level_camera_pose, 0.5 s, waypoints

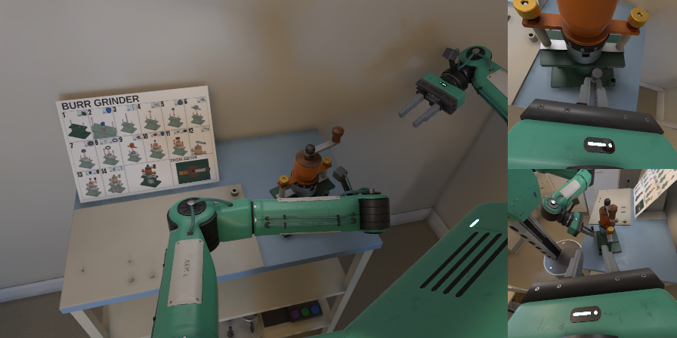R 415 538 727, -76 48 -45, -51 0 86, 36. L 210 733 592, -26 71 66, 93 0 36, 9. Base. Camera 841, 2 71 70, 100 -3 0
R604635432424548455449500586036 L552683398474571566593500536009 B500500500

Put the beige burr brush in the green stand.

L564687411475570566593500536000
